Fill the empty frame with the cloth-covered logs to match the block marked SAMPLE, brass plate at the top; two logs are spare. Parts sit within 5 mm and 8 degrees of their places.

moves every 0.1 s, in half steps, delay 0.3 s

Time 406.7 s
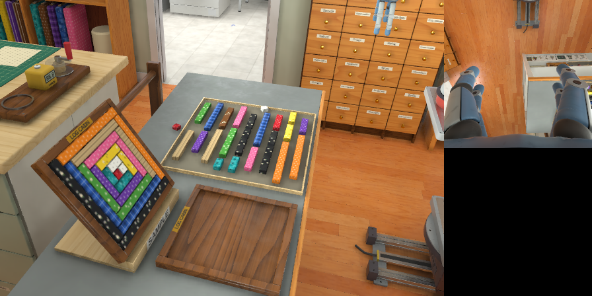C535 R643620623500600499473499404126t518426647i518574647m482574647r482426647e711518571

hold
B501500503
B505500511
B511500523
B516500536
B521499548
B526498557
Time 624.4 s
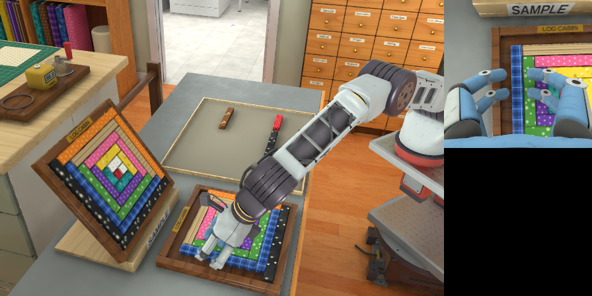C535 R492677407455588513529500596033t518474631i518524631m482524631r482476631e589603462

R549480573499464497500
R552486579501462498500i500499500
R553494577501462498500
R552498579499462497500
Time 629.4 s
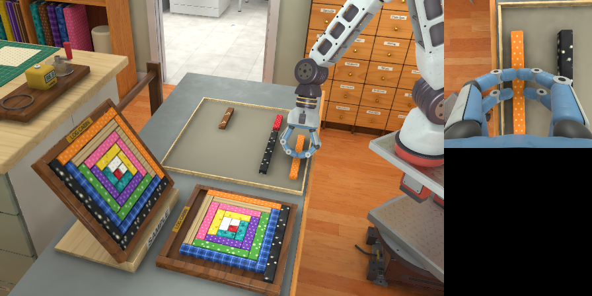C535 R555681500488590458404500526000t518493632i518506632m482516631r482484631e618547527

R500498500t500501498i500494497
R500490500i500495498
R498480499
R487466491
R473452478
R451454460
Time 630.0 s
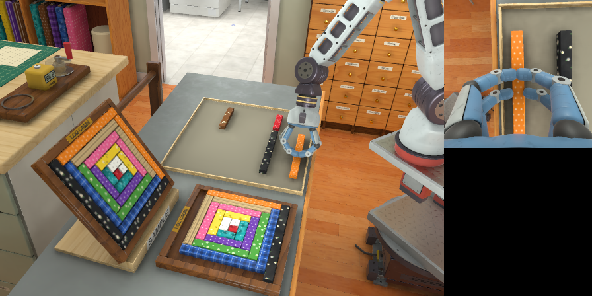C535 R555679500488590458404500526000t518492631i518504631m482516631r482484631e618547527

R432466442t500502499i500497498
R420482431497500501500
R416488429
R416496429t500501499
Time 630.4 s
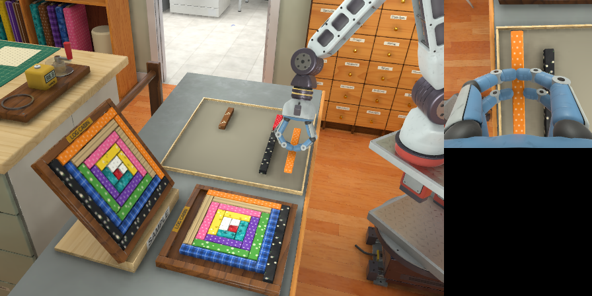C535 R548671494489590459404500526000t518492631i518504631m482516631r482484631e622546525

R415498426
R415500426
R415500426
R416500429499502502500
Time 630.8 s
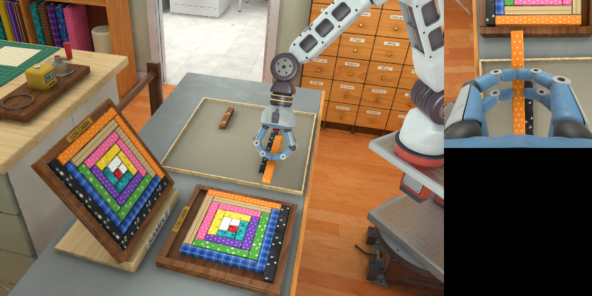C535 R529669477489590458404500526000t518491631i518504631m482516631r482484631e609553517

R416498429
R415498426i500498498
R415500426
R414500428
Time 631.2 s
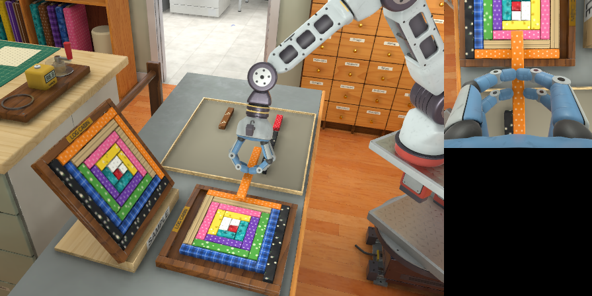C535 R514669464489590458404500527000t518491631i518504631m482516631r482484631e600559512

R416500429
R417502427t500501499
R417504427499502502500
R423508432
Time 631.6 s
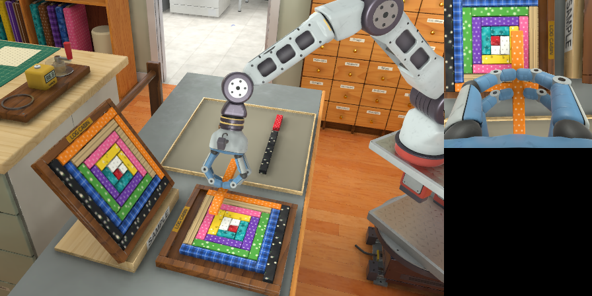C535 R495669447489590458404500527000t518491630i518504630m482516631r482484631e585575501

R432512444
R455514462
R473514478
R489508491
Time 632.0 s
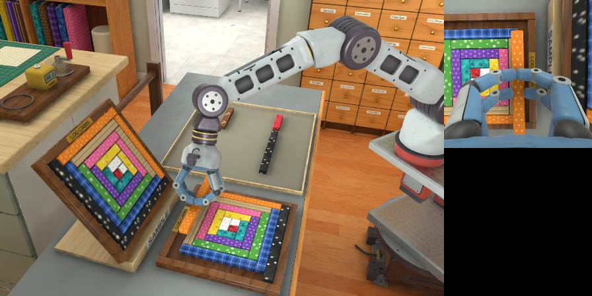C535 R480670433488590458404500527000t518491630i518504630m482516631r482484631e574595493

R495506497
R498500499
R498500499
hold
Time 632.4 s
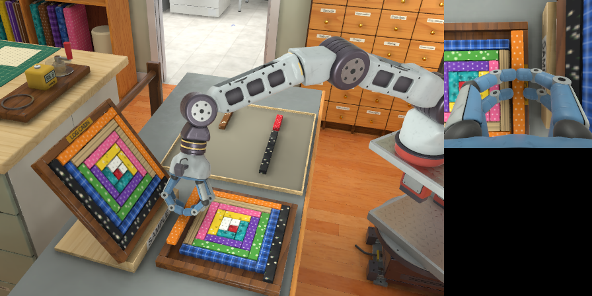C535 R477673430488590458404500527000t518491630i518504630m482516631r482484631e571602492

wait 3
R504510500501502498500
R507518499503502499500
R507522499
R505516498
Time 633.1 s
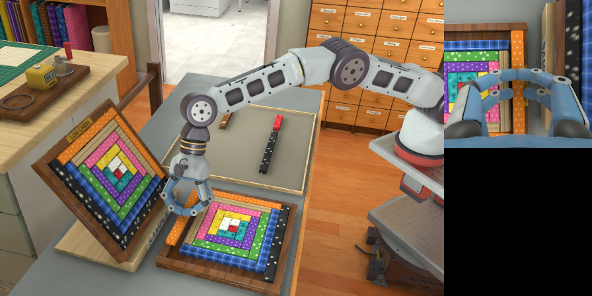C535 R476673430488590458404500527000t518491630i518504630m482516631r482484631e571602492

R505512498
R507506499
R504504500
R502506501
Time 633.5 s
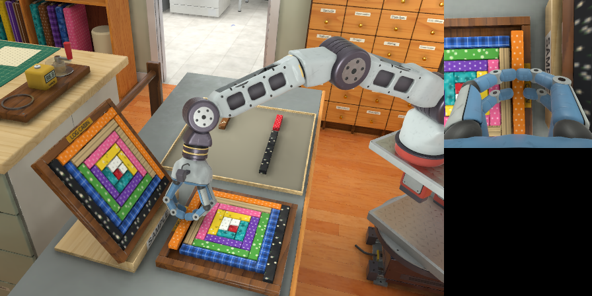C535 R478676430488590459404500528000t518491630i518504630m482516631r482484631e571601491

R501506503m500495498
R502504505
hold
hold
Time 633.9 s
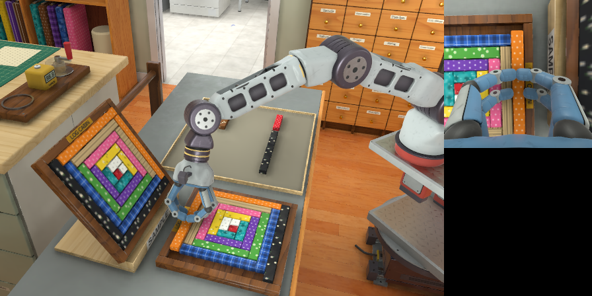C535 R478678430488590459404500528000t518491630i518504630m482516631r482484630e572601491

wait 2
R502500501
Rt500500499i500499499m500496498
R501500503t500494500i500507500m500501499r500499499
Rt500486501i500518501m500507500r500492500
R501498503t500483502i500522501m500510500r500489500
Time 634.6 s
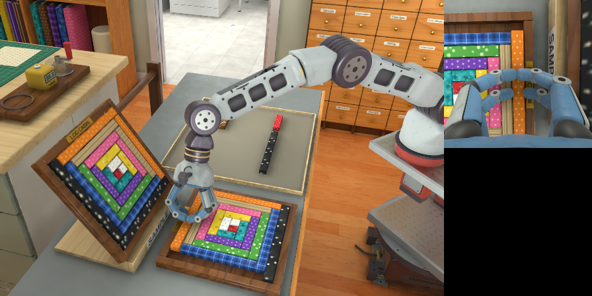C535 R479678431488590459404500528000t518491630i518504630m482516631r482484630e572600491

R500494500
R500484500
R505474507i500503500
R520464525498500499500t500501499
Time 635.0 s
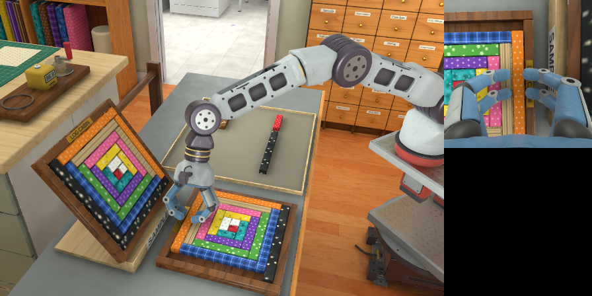C535 R479678431488590459404500528024t518478631i518519631m482522631r482479630e572600492

R536462547
R552468567496500500500i500499500
R563480580
R566488587496498500500
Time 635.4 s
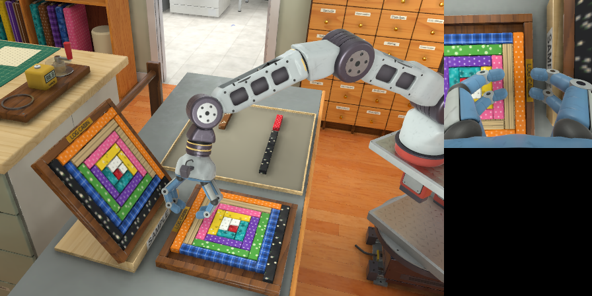C535 R481672434488590458404500528038t518473631i518527631m482526631r482474630e576591495

R566494587496498500500
R568498588495500502500
R568498588
R568498588497498501500
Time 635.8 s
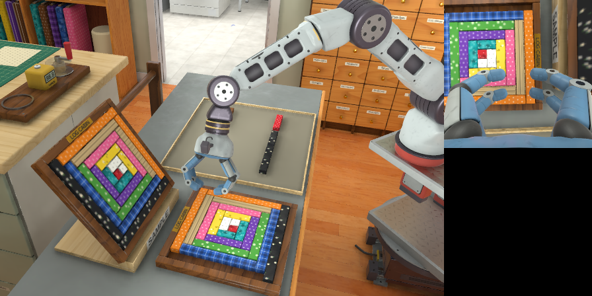C535 R492669448487589456404500528036t518474631i518526631m482527631r482474630e583577503

R566498587496498500500
R568500588496498500500
R566500587496500500500
R567500585496500500500
